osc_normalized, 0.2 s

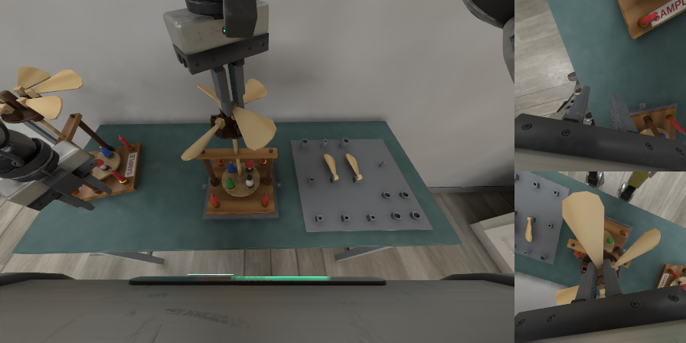R 360 42 1153, -3 -2 -100, -57 82 0, 12. L 270 360 982, 0 0 -100, 89 -46 0, 34. Base. Head 0 57. Camera 110 0 1333, 55 0 -84, 0 -100 0

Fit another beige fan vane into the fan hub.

[-0.009, 0.037, -0.027, -0.003, 0.000, -0.065, 1.00, 0.000, 0.000, 0.000, 0.000, 0.000, 0.000, 0.39, 0.000, 0.000, 0.000, 0.000, 0.000]
